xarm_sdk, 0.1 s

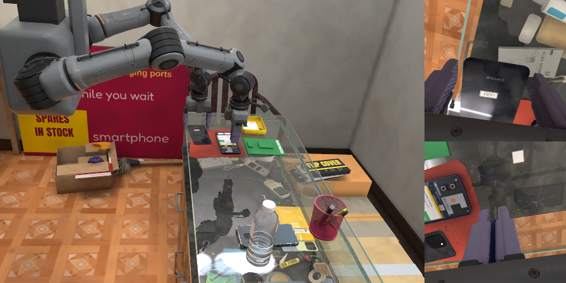R 621 -76 1060, 0 0 -100, 0 -100 0, 9. L 512 182 972, 0 0 -100, 99 11 0, 85. Base. Camera 348 -1236 1723, 14 85 -50, 99 -11 9
right.set_servo_cartesian([620.9, -75.7, 1060.5, 180.0, 0.0, 0.0])
right.set_gripper_position(81)
left.set_servo_cartesian([511.5, 182.4, 972.3, 179.9, 0.0, 96.1])
left.set_gripper_position(769)
base.move(0.0, 0.0, 0.0)

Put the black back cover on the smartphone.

right.set_servo_cartesian([621.0, -75.6, 1060.6, 180.0, 0.0, 0.0])
right.set_gripper_position(0)
left.set_servo_cartesian([511.7, 182.4, 972.5, 179.9, 0.0, 96.0])
left.set_gripper_position(742)
base.move(0.0, -0.1, 0.0)
